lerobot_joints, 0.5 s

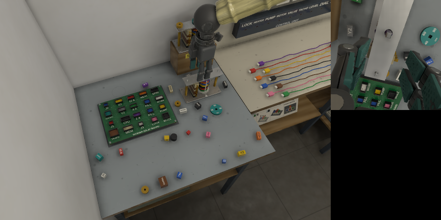R joints 127 41 36 101 -65 -60 -24, 756 -293 971, 0 0 -100, -91 42 0, 56. Torso joints 657. Base. Camera 396 245 1679, 39 -38 -84, -71 -70 -2
{"j1.pos": 127.0, "j2.pos": 40.5, "j3.pos": 35.9, "j4.pos": 101.4, "j5.pos": -64.8, "j6.pos": -60.2, "j7.pos": -24.3, "grip.pos": 50, "t1.pos": 657.4, "forward.pos": 0.0, "left.pos": 0.0, "turn_left.pos": 0.0}

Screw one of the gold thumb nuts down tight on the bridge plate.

{"j1.pos": 120.7, "j2.pos": 30.9, "j3.pos": 38.5, "j4.pos": 98.7, "j5.pos": -64.1, "j6.pos": -55.5, "j7.pos": -17.6, "grip.pos": 50, "t1.pos": 656.3, "forward.pos": -0.1, "left.pos": 0.0, "turn_left.pos": -0.1}
